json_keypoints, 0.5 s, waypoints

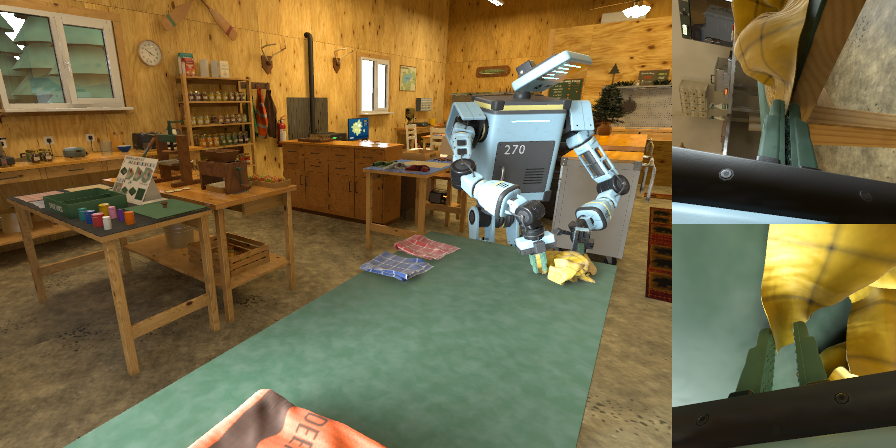R 556 -180 819, 4 28 -96, 16 95 28, 19. L 431 65 808, 82 -54 -21, -17 11 -98, 2. Base. Camera 1746 -1003 1374, -95 9 -29, 10 99 -2
{"right": {"points": [550.7, -213.2, 934.4, 552.8, -198.3, 813.8, 559.0, -161.5, 824.7]}, "left": {"points": [333.5, 130.4, 832.2, 429.6, 66.7, 796.9, 433.3, 64.3, 818.3]}, "base": [0.0, 0.0, 0.000]}

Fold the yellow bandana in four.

{"right": {"points": [550.7, -215.4, 932.7, 552.7, -199.8, 812.8, 557.7, -170.4, 820.6]}, "left": {"points": [333.4, 129.7, 832.9, 429.5, 66.3, 797.7, 433.0, 63.9, 817.4]}, "base": [0.6, 0.2, 0.000]}
